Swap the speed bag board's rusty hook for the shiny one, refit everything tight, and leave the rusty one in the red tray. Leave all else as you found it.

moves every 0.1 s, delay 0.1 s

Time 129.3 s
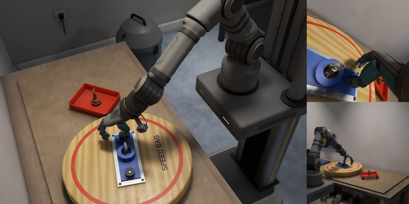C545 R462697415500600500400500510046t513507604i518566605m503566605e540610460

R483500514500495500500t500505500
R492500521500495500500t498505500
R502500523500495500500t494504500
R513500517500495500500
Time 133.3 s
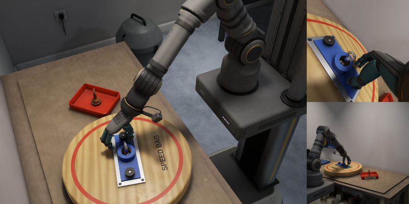C545 R468698412501600501409501458043t514510605i518566605m503566605e539608469

R505500523500497500500
R502500517500486500500
R500501509500473499500
R499500503500464499500e471511545
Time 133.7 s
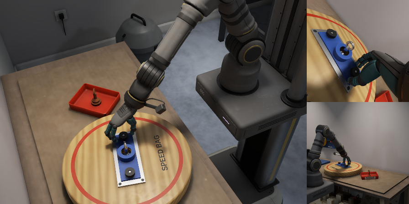C545 R470698419500600501413501450042t513511605i518566605m503566605e541606473

R498497501499471500500
R499496500498483501500
hold
hold
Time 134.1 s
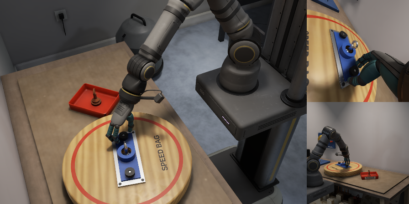C545 R470698419500600500433500426042t513511605i518566605m503566605e534609485

R499501500
Rt500502500i500499500m501499500
R500500500501503500500t500507500i500493500m501493500
R500500500501507500500t500512500i500489500m500488500
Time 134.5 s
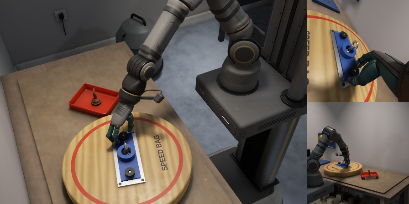C545 R470698419500600500433500426040t513512605i518566605m503565605e533609486

R500500500500510500500t500512500i500489500m500489500
R500500500500512500500t500502499i500499500m499500500
R499499500500513500500t501509498i500496499m500500499
R499499500500514500500t502519494i500490497m500497498
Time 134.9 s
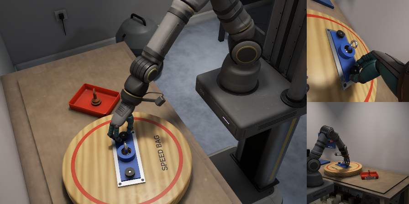C545 R470698419500600501425501434024t512520605i518557605m503557605e536607481

R499500500500517500500t503525491i499485495m501493497
R499499500500523500500
R499499500500530500500t503525490i499483494m500493498
R499499500500537500500t503525491
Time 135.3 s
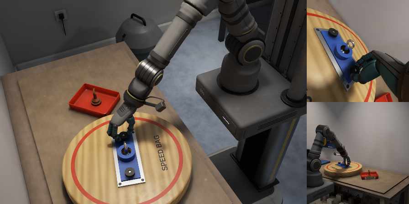C545 R470699419501600500409501458020t512523604i517556605m504555604e543605470

R499498500500542501500t503524491
R498498500501550501500
R498498500501558501500
R498499500501563501500
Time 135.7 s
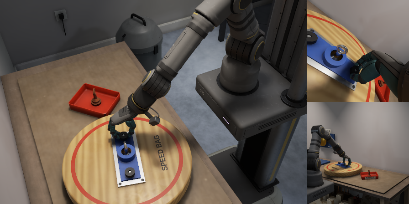C545 R470698419501600500400501505019t512523604i517556605m503554604e547606462

R499499500501564501500
R500499500501548501500e487522475
Rt506525491i500485495
hold
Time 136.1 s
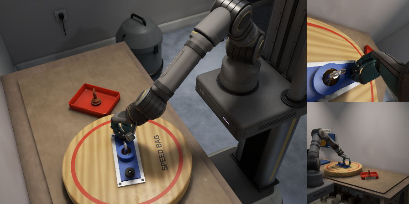C545 R470698419500600500425500566019t509523604i518555605m503555604e544614449

hold
R499499501500501500500
Rt509525491m501492497
R499499501500502500500
R499498501500519500500
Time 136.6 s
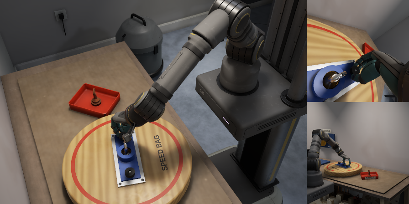C545 R470698419500600500428500569019t509523604i519555605m504555604e543615449

R499499501500540500500
R499499501500540500500
R499499501500525500500t510525490
R500499501
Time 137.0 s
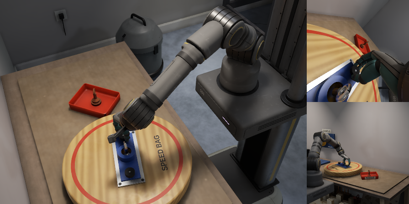C545 R470698419500600500457500590020t508523604i520555605m504556605e539621444

hold
Rt511525490m499490496
R500499501500502499500
R500499502500520500500
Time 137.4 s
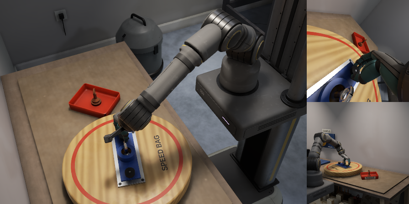C545 R470698419500600500461500592019t510523604i520554605m504556605e538623443

R500499502500541500500t512525490i497485494
R500499501500541500500
R501499501
hold
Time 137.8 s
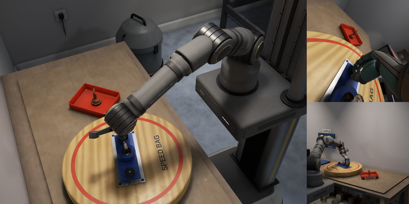C545 R469698419500600500498500600019t509523604i518554605m503556605e533631440

R502498501500503500500t515526490i498486495
hold
hold
R502499501500506500500
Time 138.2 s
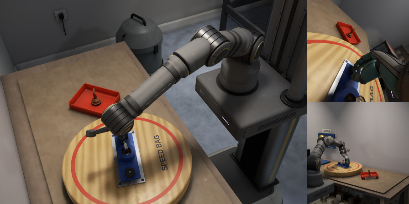C545 R469698419500600500502500600020t509523604i518554605m503556605e531633440

R502499501500512500500t516533484i499481492m501487495
R502499501500521500500t516534483i499480492
R502499501500526499500t516535482i498479491m500486494
R501499500500521499500
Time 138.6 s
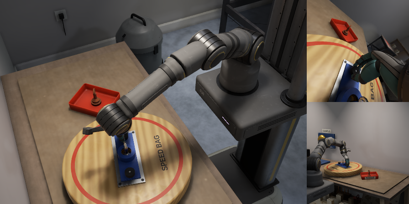C545 R469698419500600500517500599019t509524604i520553604m504557605e529636440

R502499500
R504498499500505500500t518534482i501481492
Rt519534483i501482493m501488495
Rt519533484
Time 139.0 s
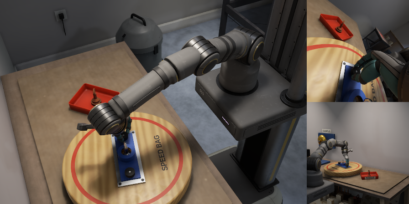C545 R469698419500600501530499595019t508523604i517554605m502556605e526641440

Rt513525490i499486495m501491496
Rt505509498i499495499m500497499
R502498500t500499500i499500500m499500500
Rt500499500i499501500m499501500
R502499500499501500500t501499500i499502500m500501500
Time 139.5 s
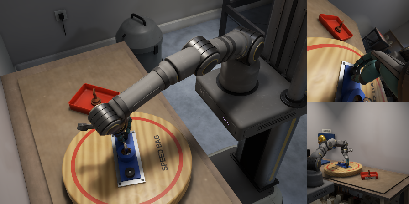C545 R469698419500600501531499595022t506522604i518555605m503558605e526641440

Rt502498500i499502500m500502500
Rt502493500i499506500m500505500
Rt504489500i499514500m500511500
Rt504486500i499523499m501515500
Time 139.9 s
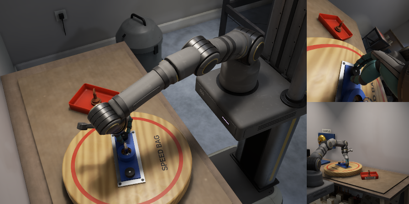C545 R469698419500600500531500595030t508517604i518559605m502562605e526641440

Rt503484500i500521499m501517500
Rt502483501i500517500m501518500
Rt501487500
Rm500505500
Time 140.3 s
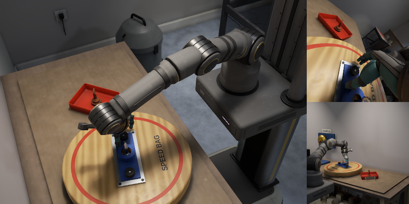C545 R470698419500600500531500595074t512497605i517585605m503583606e526641440

Ri500499500
hold
hold
R500499501
R500498501
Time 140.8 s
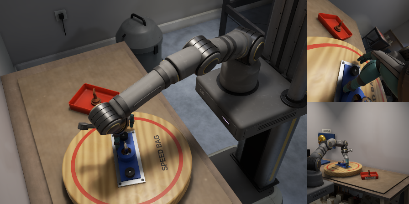C545 R470698419500600500531500595079t512493604i517585605m503586605e526641440

R500497500
R500494500500497500500
R500489501500492500500
R500482501500486500500
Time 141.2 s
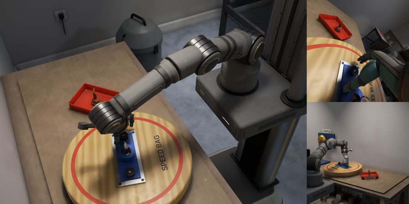C545 R470697419500600500530500596079t512493604i517585605m503586605e526640440

R500476501500482500500
R501473500500479500500
R501471501500478500500
R501471501500478500500
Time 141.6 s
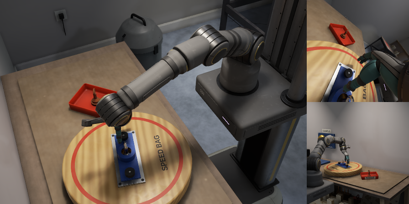C545 R470688419500600500504500600079t513493604i517585605m503586605e532631441

R501471501500478500500
R501471500499477500500
R501471501499478500500
R501472501500479500500
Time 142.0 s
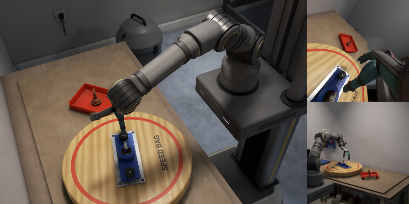C545 R471679419500600500480500598079t513493604i517585605m503586605e537624444

R500475501500481500500
R500481500500485500500
R500487500500490500500
R500493501500495500500
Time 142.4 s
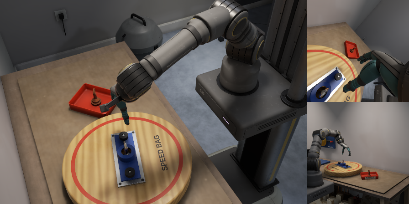C545 R471670419500600500458500591079t513493604i517585605m503586605e542616448

hold
R499499501
hold
hold
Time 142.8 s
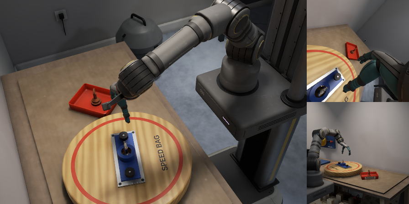C545 R471669419500600500457500590079t513493604i517585605m503586605e543615449

hold
hold
hold
hold
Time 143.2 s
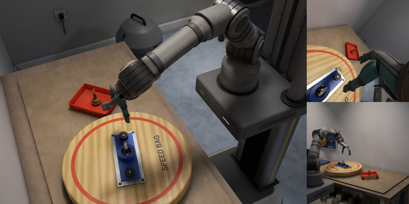C545 R471669419500600500457500590079t513493604i517585605m503586605e543616449

hold
hold
hold
hold
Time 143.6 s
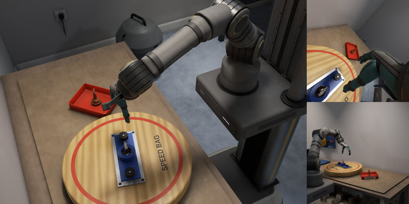C545 R471669419500600500457500590079t513493604i517585605m503586605e543616449

done
